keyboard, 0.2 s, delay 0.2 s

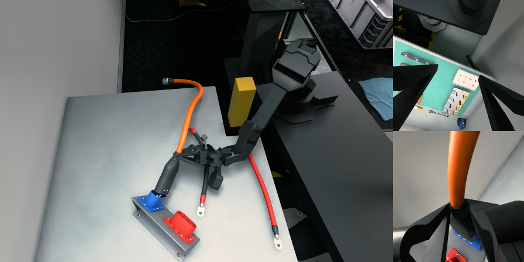R -39 701 367, -97 -18 -18, -26 73 64, 24. L 430 535 -261, 0 100 -1, 28 -1 -96, 66. Camera 835, 2 84 55, 100 -2 0

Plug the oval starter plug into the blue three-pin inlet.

R> a5 f1 s1 x11
